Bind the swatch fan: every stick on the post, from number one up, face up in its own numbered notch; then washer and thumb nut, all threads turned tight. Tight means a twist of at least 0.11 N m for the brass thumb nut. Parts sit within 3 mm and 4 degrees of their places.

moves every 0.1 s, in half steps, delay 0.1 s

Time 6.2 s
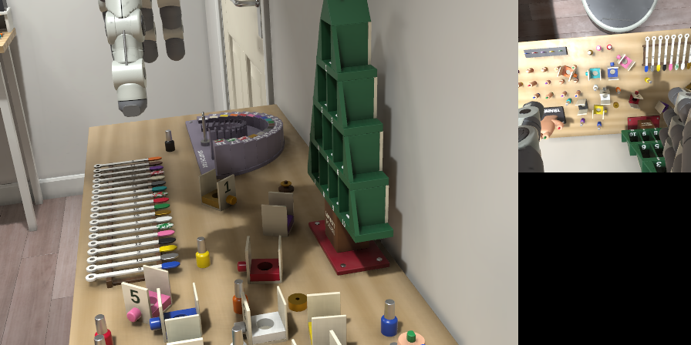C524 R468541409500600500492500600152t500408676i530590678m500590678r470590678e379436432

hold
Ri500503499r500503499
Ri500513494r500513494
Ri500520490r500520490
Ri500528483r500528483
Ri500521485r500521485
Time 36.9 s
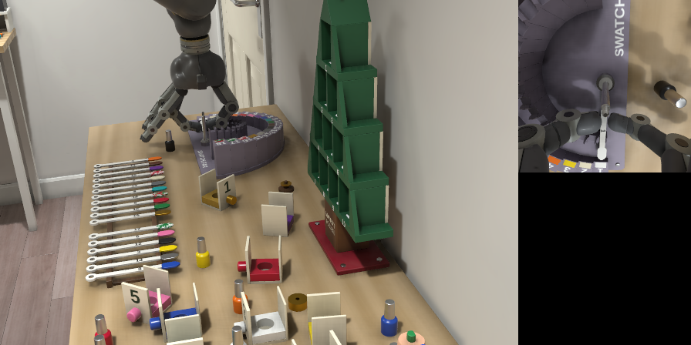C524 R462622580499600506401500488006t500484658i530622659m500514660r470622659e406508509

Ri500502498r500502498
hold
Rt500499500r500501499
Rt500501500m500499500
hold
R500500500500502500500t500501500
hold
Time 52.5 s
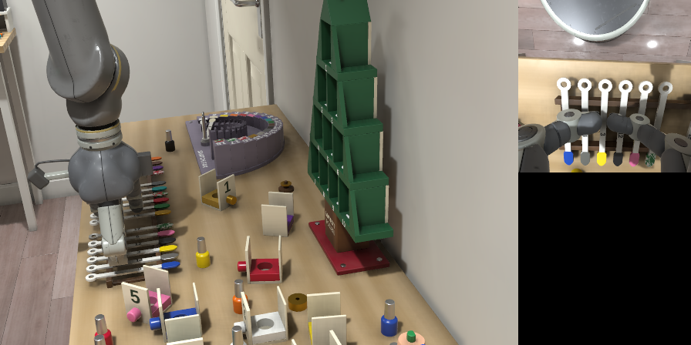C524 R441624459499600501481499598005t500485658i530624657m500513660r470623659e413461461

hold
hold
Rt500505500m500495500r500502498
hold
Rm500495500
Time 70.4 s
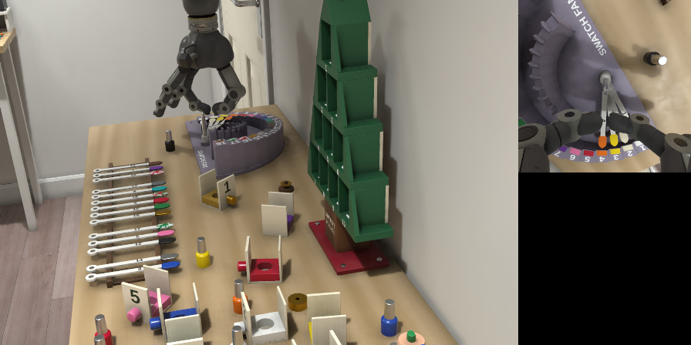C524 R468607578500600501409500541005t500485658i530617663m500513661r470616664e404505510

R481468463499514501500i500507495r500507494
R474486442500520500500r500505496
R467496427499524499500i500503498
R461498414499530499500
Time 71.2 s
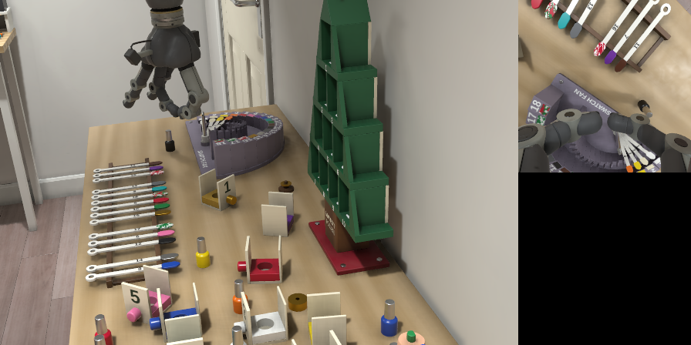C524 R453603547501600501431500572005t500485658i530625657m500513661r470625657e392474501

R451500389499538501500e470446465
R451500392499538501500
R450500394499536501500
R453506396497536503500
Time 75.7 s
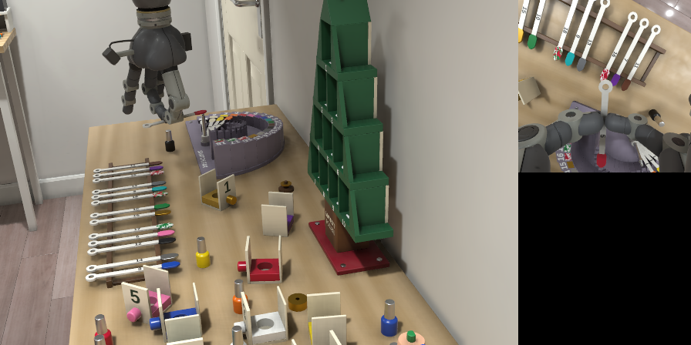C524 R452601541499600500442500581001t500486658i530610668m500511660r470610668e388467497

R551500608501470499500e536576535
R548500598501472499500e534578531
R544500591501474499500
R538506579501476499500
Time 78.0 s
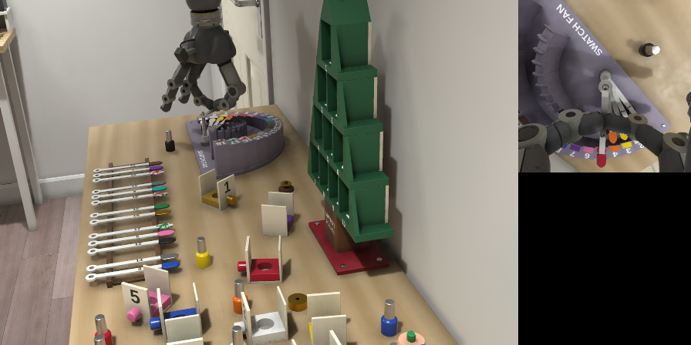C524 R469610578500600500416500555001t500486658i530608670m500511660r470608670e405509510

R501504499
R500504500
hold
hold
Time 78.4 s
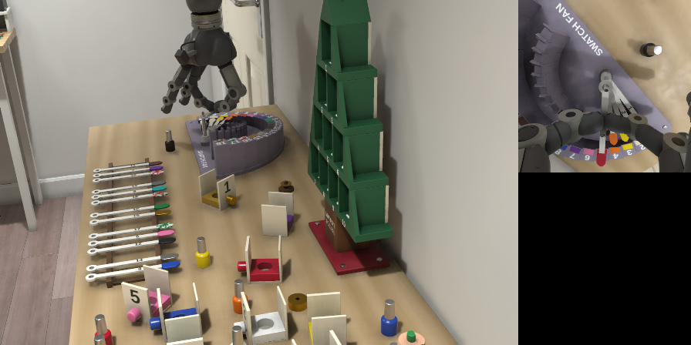C524 R469611578500600500416500555001t500486658i530608670m500511660r470608670e405509510

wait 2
R500506500
R500512500
R500518500
R500520500
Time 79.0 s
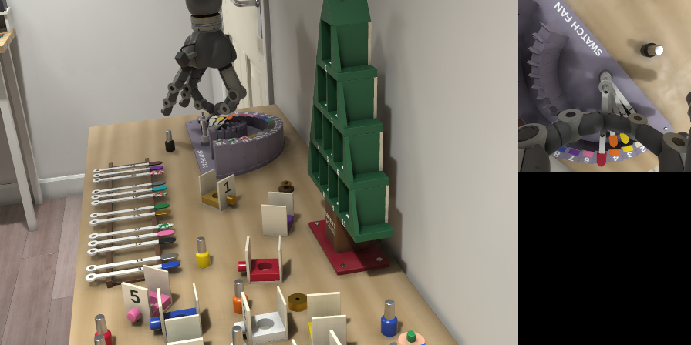C524 R469613578500600500416500555001t500486658i530608670m500511660r470608670e405511511

R500522500
R500522500
R500520500
R500516500
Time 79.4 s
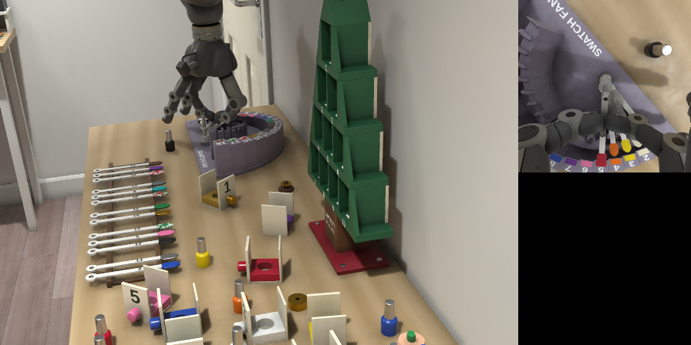C524 R469618578500600500416500555001t500486658i530608670m500511660r470608670e406514511

R499510499
R500508497
R500506500
R500506500
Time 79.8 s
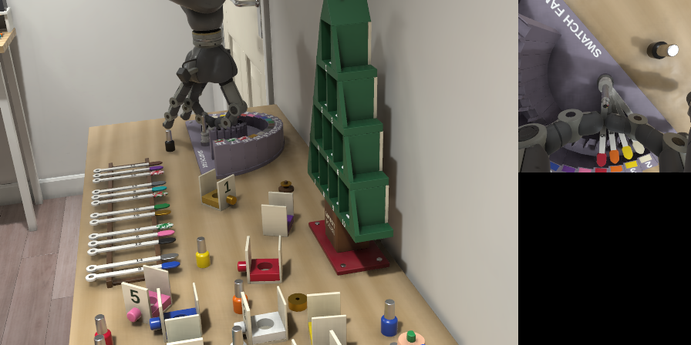C524 R469620578500600500416500555001t500486658i530608670m500511660r470608670e406516511

hold
hold
hold
Rm500498499
Rt500501500m500499500
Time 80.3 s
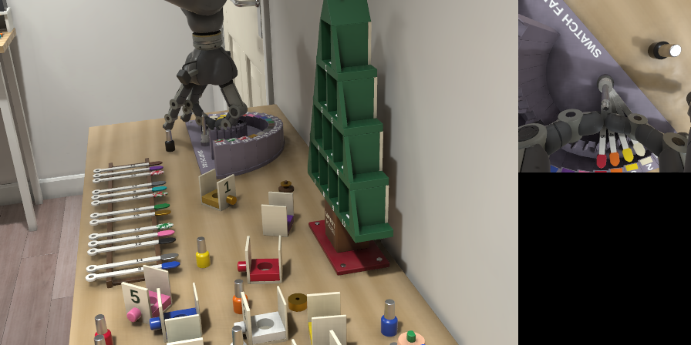C524 R469621578500600500416500555001t500486658i530608670m500511660r470608670e406516511

R500500500500502500500t500499500m500501500
R500496500t500498500m500502500
R500478500
R500456500t500499500i500507495m500502500r500507495
R500432497i500511492r500511492
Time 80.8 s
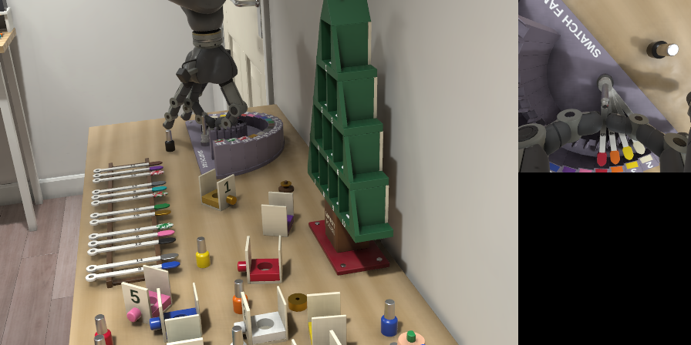C524 R469619578500600500417500556004t500485658i530608670m500512660r470608670e406514511

R499420493499502501500i500512490r500512490
R492440474499506501500i500509492r500509492
R486470453500510500500i500506495r500506495e478424491
R480488431500514500500i500504497r500504497e472416485
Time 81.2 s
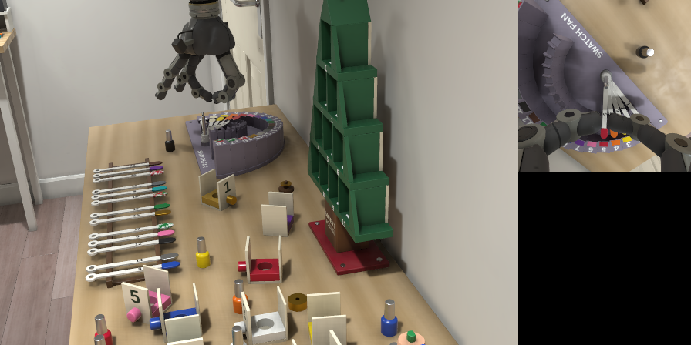C524 R469604576500600500418500557005t500485658i530620660m500513660r470620660e404502509

R476496416500518500500e475416477
R471500401499520501500i500501499r500501499e474418469
R467500388499522501500
R464498383499524501500
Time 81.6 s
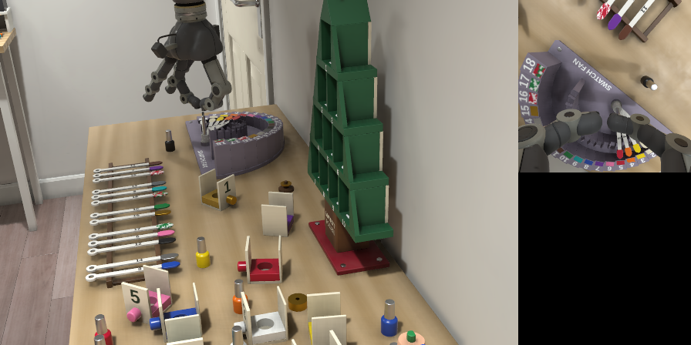C524 R463603557500600501426500567005t500485658i530624657m500513660r470624657e398483504

R463500376499526501500
R463500373499526501500
R463500373499526501500e480444458
R463500373499526501500
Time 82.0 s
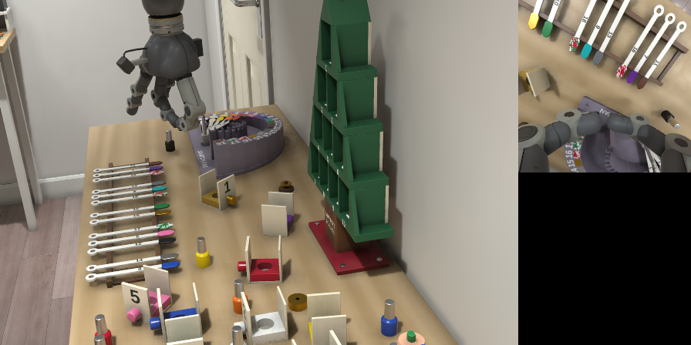C524 R455603527501600501443499582005t500485658i530625657m500513660r470625657e392463491

R462500374497526503500
R463500373497526503500
R465500374499526501500
R465504377499526501500
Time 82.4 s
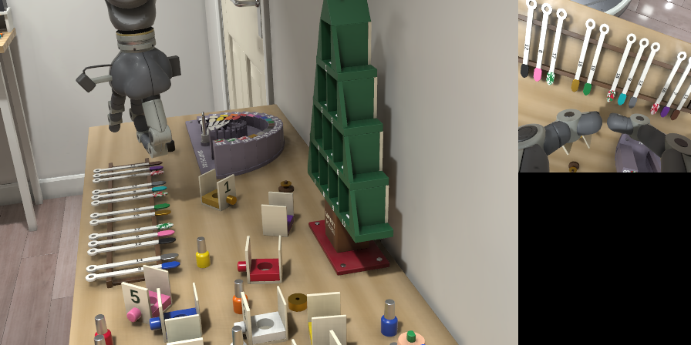C524 R446603499500600501460499592005t500485658i530625657m500513660r470625657e391453479

R466514384499524501500e504482461
R471536401499520501500
R478566427497516500500
R487578454497510500500
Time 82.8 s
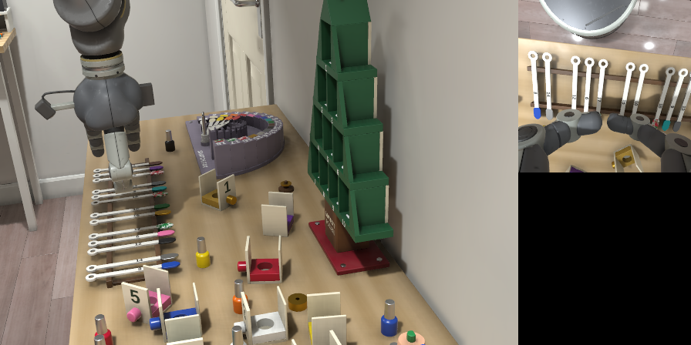C524 R440607477500600501475499597005t500485658i530625657m500513660r470625657e393451472

R494568479
R497544494
hold
R500502500
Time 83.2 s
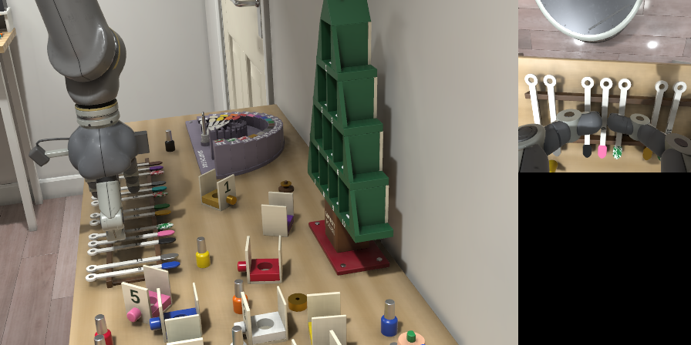C524 R438622471500600499480500598005t500485658i530625657m500513660r470625657e406459471

hold
hold
R501508501503500500500
R501514501
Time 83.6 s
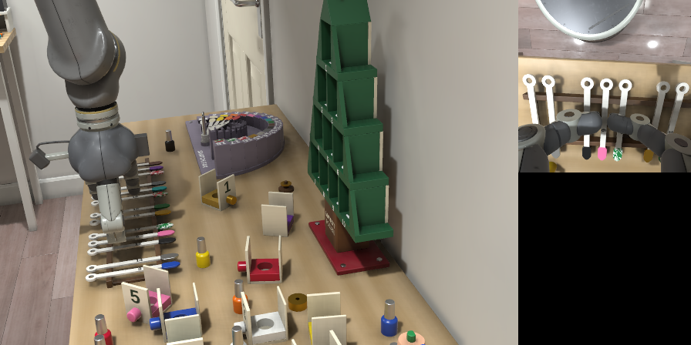C524 R438622471500600500480500598005t500485658i530625657m500513660r470625657e407459470

R501514499
R500510500
R500506500
hold
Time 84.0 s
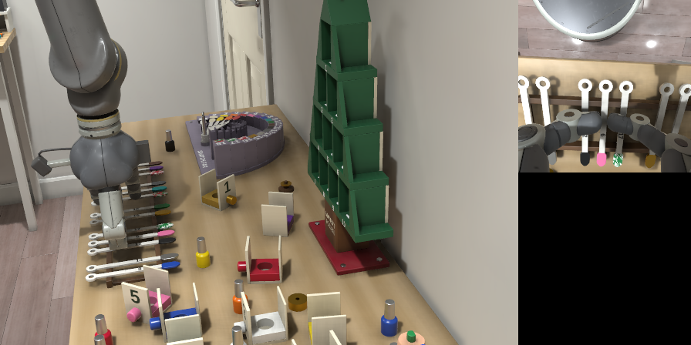C524 R438624471500600501480499598005t500485658i530625657m500513660r470625657e409461469

hold
hold
Rt500504500m500495500
hold
Rt500504500m500495500
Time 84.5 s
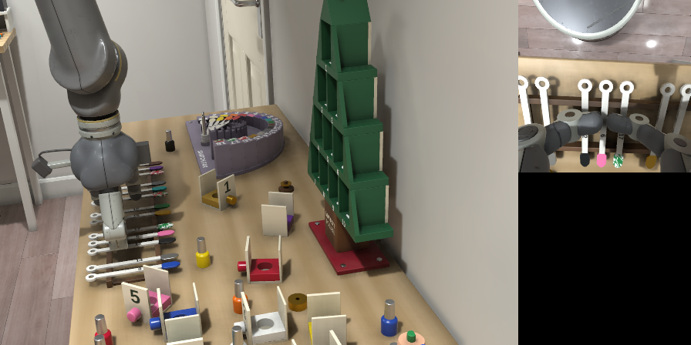C524 R438625471500600501480499598001t500486657i530625657m500511660r470625657e409461469

Rt500499500i500499501m500499499r500499501
R500498500i500497502r500497502
R500492500i500496503r500496503
R500480500t500501499i500497503m500498499r500497503
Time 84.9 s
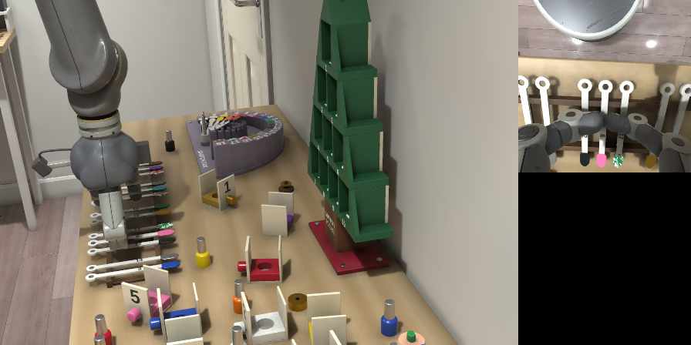C524 R438624471500600501480499598001t500486658i530622658m500510660r470622658e409461469

R499468499
R500470500i500498502r500498502
Rt500501500
hold
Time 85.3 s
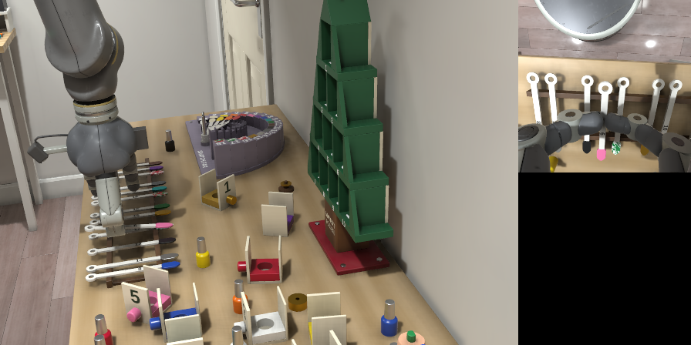C524 R438618471500600501480499598001t500486658i530620661m500510660r470620661e404457469

hold
hold
R500510500
R500522500
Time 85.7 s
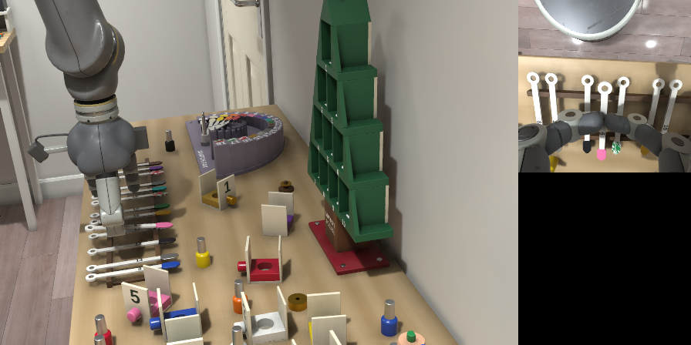C524 R438620471500600501480499598001t500486658i530619662m500510660r470619662e405457469

R501524499
R500518500
R500512500
R500508500
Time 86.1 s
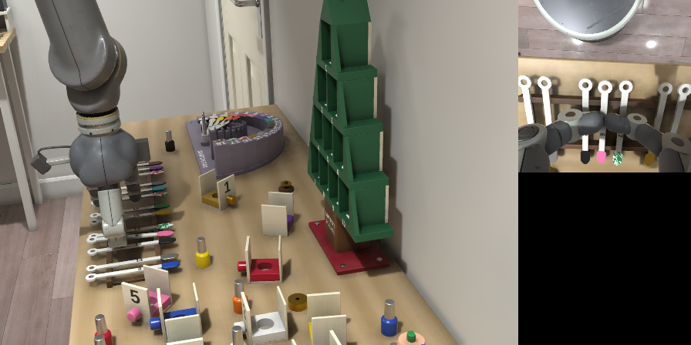C524 R438624471500600501480499598001t500486658i530619662m500510660r470619662e409460469

R500504500
hold
hold
hold
Rm500499500
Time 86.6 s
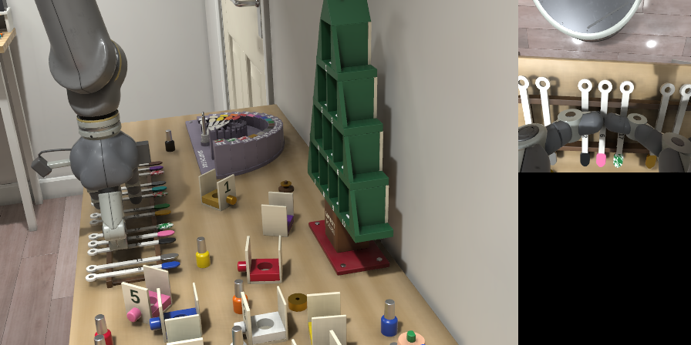C524 R438624471500600501480499598001t500486658i530619662m500510660r470619662e409461469

Rt500499500m500499500
Rt500498500m500502500
Rt500497500m500503500
hold
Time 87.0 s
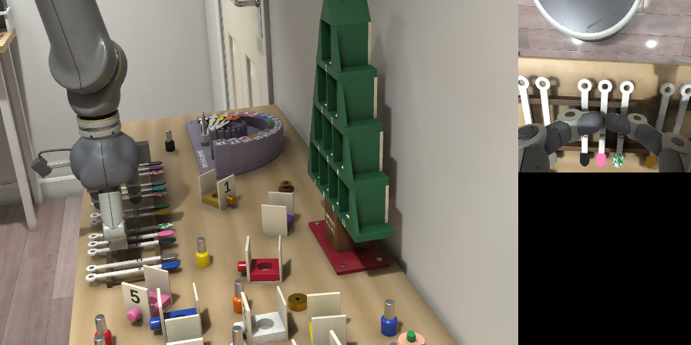C524 R438624471500600501480499598002t500485658i530619662m500511660r470619662e409461469

hold
R500494500
R500484500
R500482500t500501500i500502498r500502498
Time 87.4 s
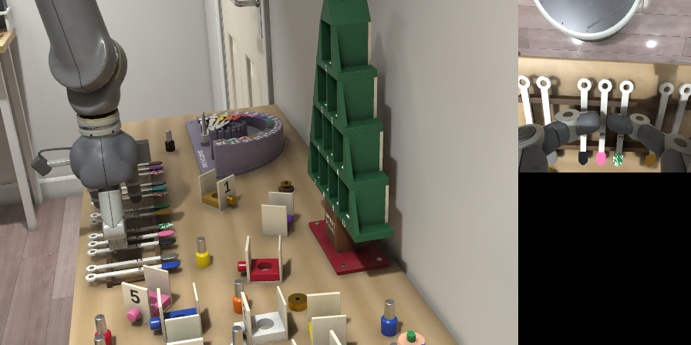C524 R438623471500600501480499598006t500483658i530619662m500513660r470619662e408460469

R500490500i500504497m500501500r500504497
R500498500497500500500i500504496r500504496
hold
R499500501500500500500i500501499r500501499
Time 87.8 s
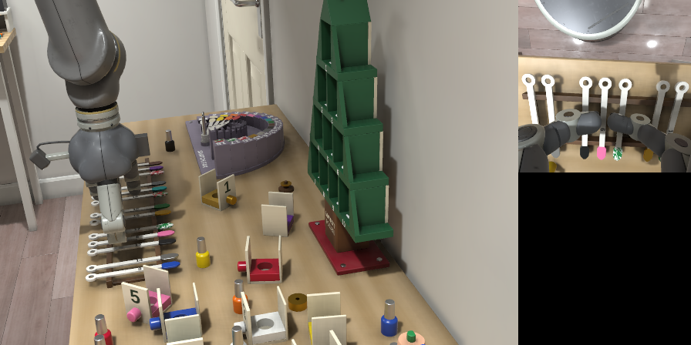C524 R438621471500600500480500598006t500484658i530623659m500514660r470623659e406459470

R501504499i500503497r500503497
R503512497501500501500i500503497r500503497
R501516499i500505496r500505496
R500512500
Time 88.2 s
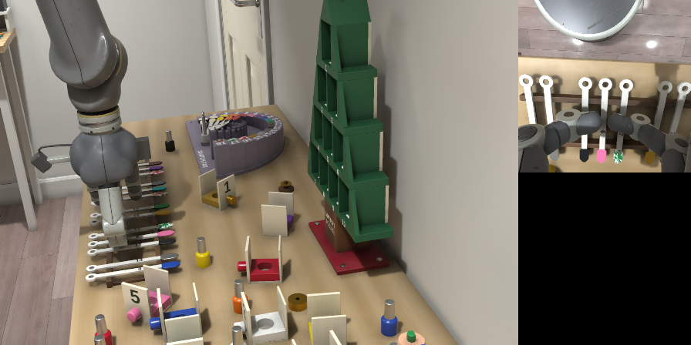C524 R438623471499600500480499598006t500484658i530620661m500514660r470620661e408460469

R499506499501500499500i500505496r500505496
R499504499i500504497r500504497
Ri500502498r500502498
hold
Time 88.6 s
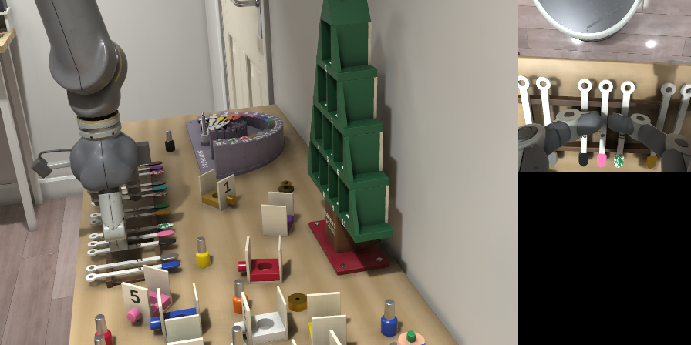C524 R438625470500600501480499598006t500485658i530625657m500514660r470625657e410461468

hold
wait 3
Rt500503500i500502498m500496500r500502498
Rt500504500m500495500
Rt500504500m500495500
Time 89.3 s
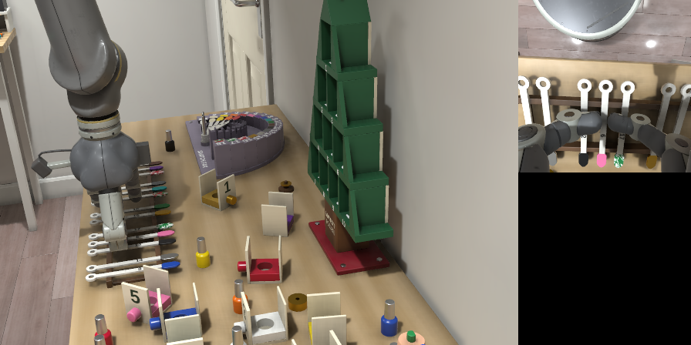C524 R438625470500600501480499598003t500486658i530622659m500512660r470622659e410461468

Rt500501501m500499500
R500500500t500499500i500502498m500498499r500502498e498500507
R500494500i500501499m500498498r500501499
R501486501i500500499r500500499
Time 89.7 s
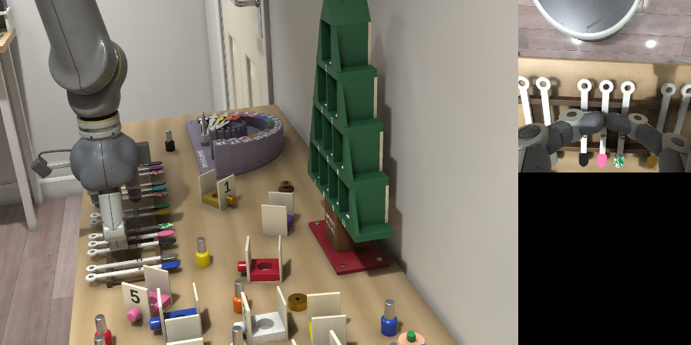C524 R438624470500600501480499598001t500487658i530621660m500511661r470621660e409461469

R500474500t500501499i500501499m500498499r500501499
R500468500t500502499
R500478500m500499500
hold
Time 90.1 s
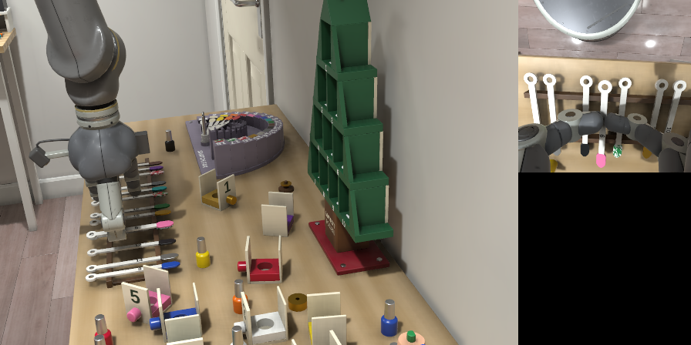C524 R438620470500600501480499598001t500486658i530619662m500510660r470619662e405457469

hold
Ri500502498r500502498
R500496503t500502499m500497499
R503478509t500503498i500500499m500496498r500500499
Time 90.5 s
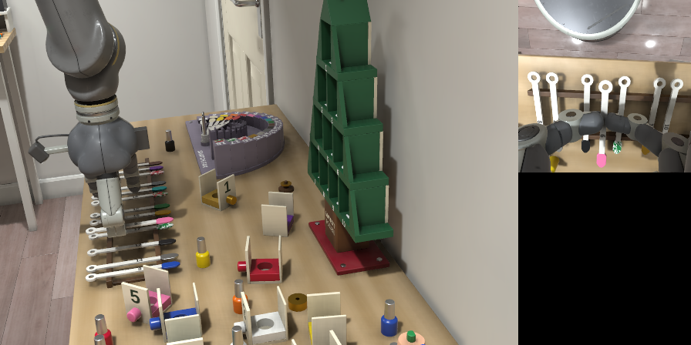C524 R438619470500600501480499598001t500486658i530618663m500510661r470618663e404457469

R506456519500496500500i500499501r500499501
R514432544500492500500i500499501r500499501
R522422573499488501500
R530442603499484501500i500499500r500499500
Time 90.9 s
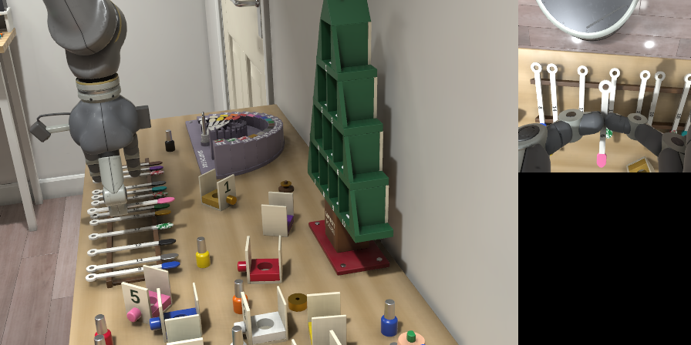C524 R441607478500600502476498597001t500487658i530615665m500510661r470615665e392450472

R537470622500480500500e477518554
R542490630499478499500e494536563
R541498632499478499500i500494504r500494504e504544560
R539500630500478500500i500492505r500492505e511548556
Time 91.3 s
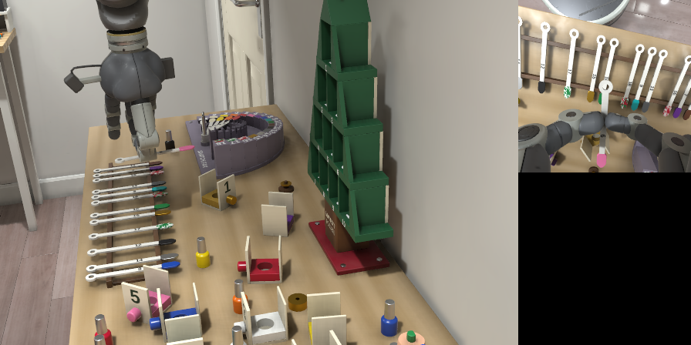C524 R449601505500600500461500592001t500487658i530614666m500511661r470614666e390457485

R539500630500478500500e514552553
R539502630501480499500e515556551
R538502629501480499500e518562549
R538500629501478499500e522568547
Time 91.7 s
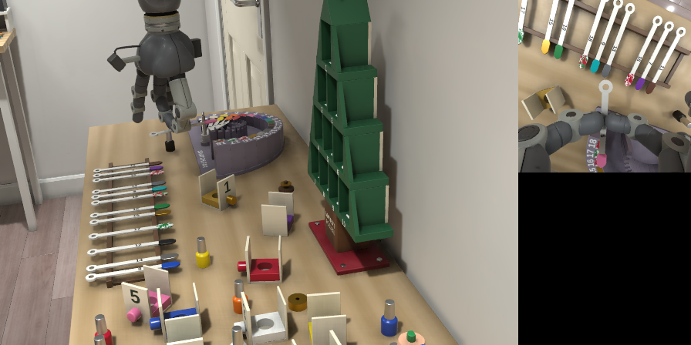C524 R457601534499600499447500584001t500487658i530606670m500510661r470606670e393470497

R539500627501478499500e525576545
R537500616503482500500e524578538
R533500600503484500500
R529504590503484497500
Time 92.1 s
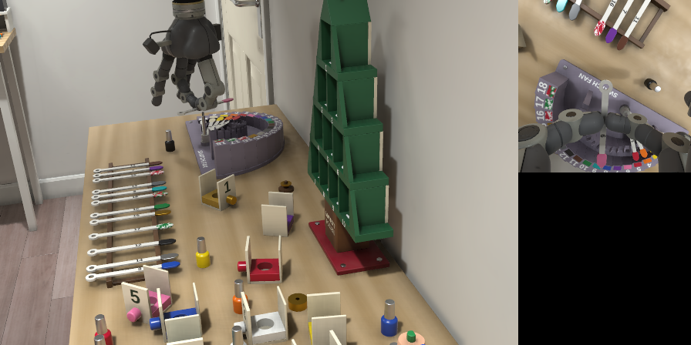C524 R464601558499600499435500576001t500487658i530606670m500511661r470606670e397484505

R528514580503486497500
R520520563501490499500
R511522536501494499500
R505520514
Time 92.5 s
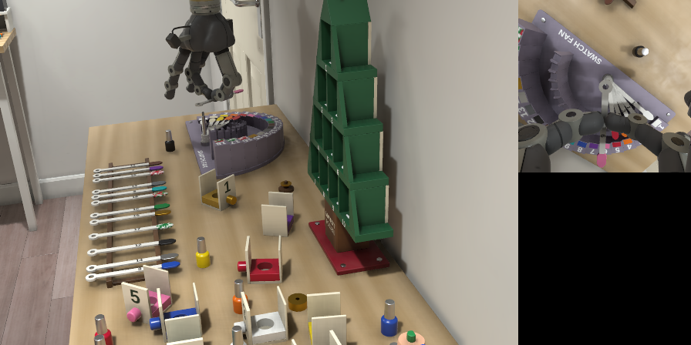C524 R470604576500600499427501569001t500487658i530606670m500511661r470606670e404506510

R503516503
R503514500
R501512499
R501510499
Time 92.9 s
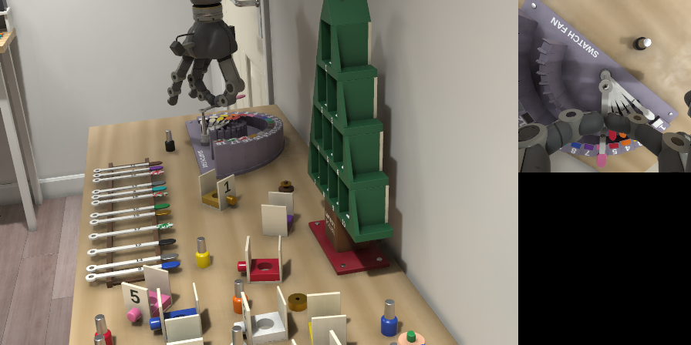C524 R471608577500600499427501568001t500487658i530606670m500511661r470606670e405508510

R500508500
hold
R500502500
hold
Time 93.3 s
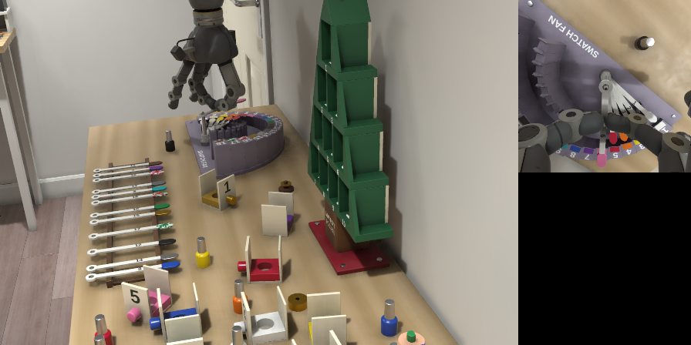C524 R471609577500600500427500568001t500487658i530606670m500511661r470606670e405509511

hold
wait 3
R500502500
hold
R500504500
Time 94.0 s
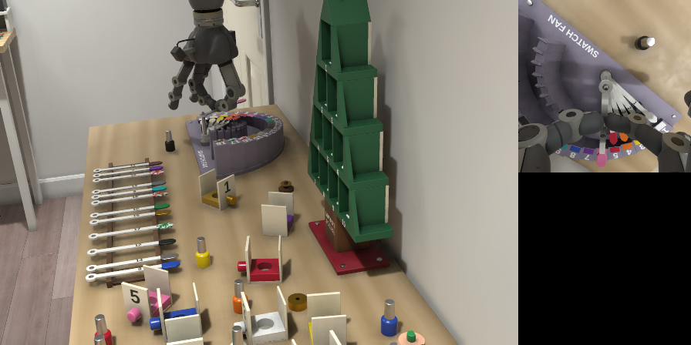C524 R471610577500600500427500568001t500487658i530606670m500511661r470606670e405509511

R500504500
R500504500
R500502500
R500502500
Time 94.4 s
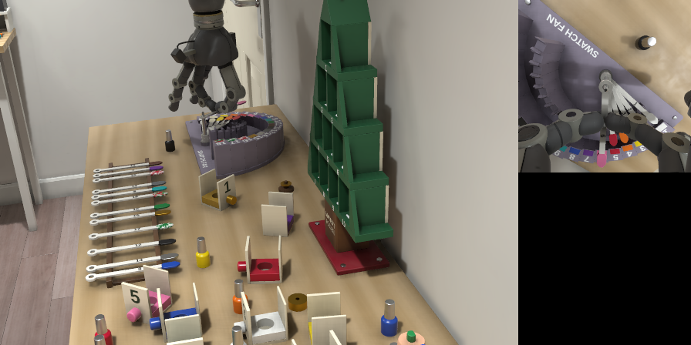C524 R471611577500600500427500568001t500487658i530606670m500511661r470606670e405510511

hold
hold
hold
R500506500
R500512500
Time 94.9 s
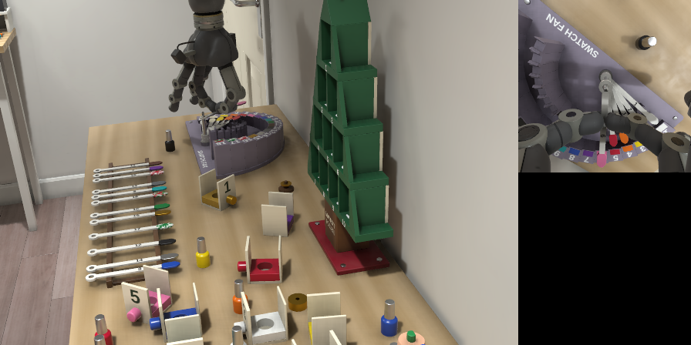C524 R471611577500600500427500568001t500487658i530606670m500511661r470606670e405510511

R500518500
R499520499
R499524499
R500522500
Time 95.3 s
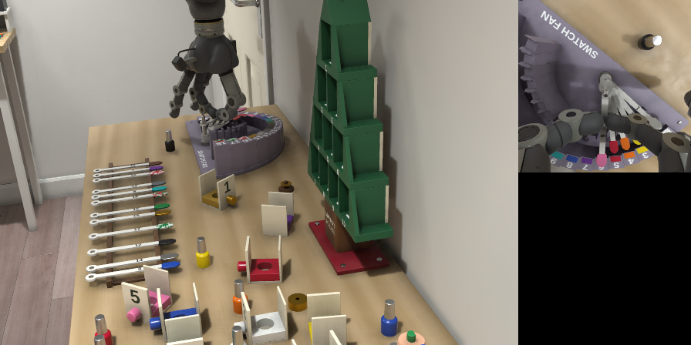C524 R471616577500600500427500569001t500487658i530606670m500511661r470606670e405513511

R500518500
R500512500
R500508500
R500508500
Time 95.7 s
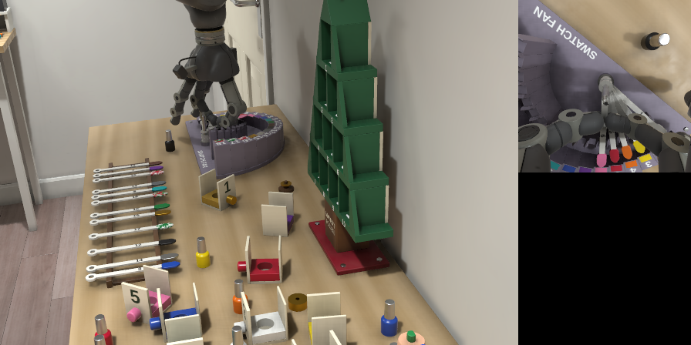C524 R471619577500600500427500568001t500487658i530606670m500511661r470606670e406515511

hold
R500502500
hold
hold
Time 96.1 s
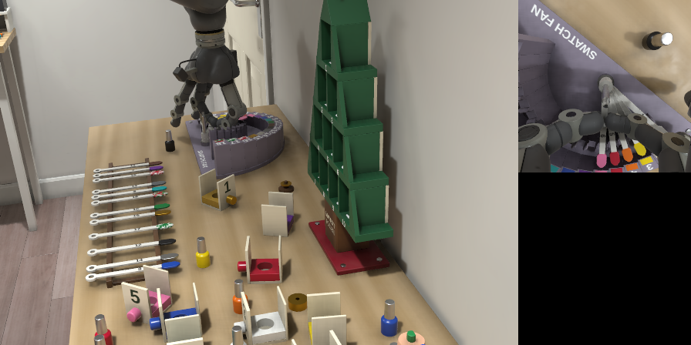C524 R471620577500600500427500568001t500487658i530606670m500511661r470606670e406516511

hold
Rt500501499m500498499
Rt500499500m500499500
R500500500500502500500t500498500m500502500
R500496500t500497500m500503500
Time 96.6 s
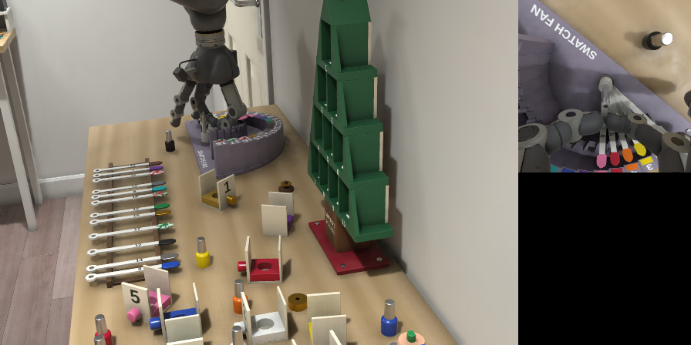C524 R471620577500600500427500569001t500486658i530606670m500510661r470606670e406516511

R500478500t500498500i500505497m500504500r500505497
R500456500t500499500i500512492r500512492
R497434497i500514491r500514491
R495424494500502500500i500512491r500512491
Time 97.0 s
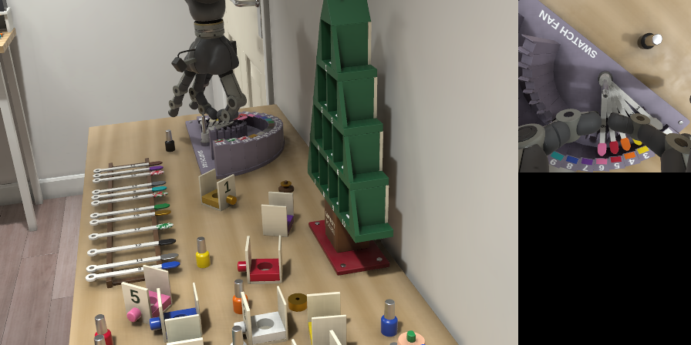C524 R471611577500600500428500569007t500484658i530616664m500514661r470616664e405509510

R481444482500508500500i500507494m500500499r500507494
R466474466499514501500i500504496r500504496e465428497
R452492454499518501500i500503498r500503498e455424496
R440496447500522500500e451418491
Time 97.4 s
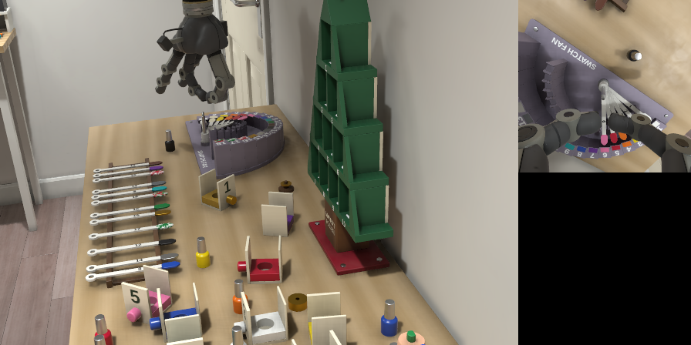C524 R465603572500600500433500574007t500484658i530623658m500514660r470623658e400497510

R431498438500526500500e448418485
R423498429499530501500e445422483
R418500424499530501500e443426480
R412500421499532501500
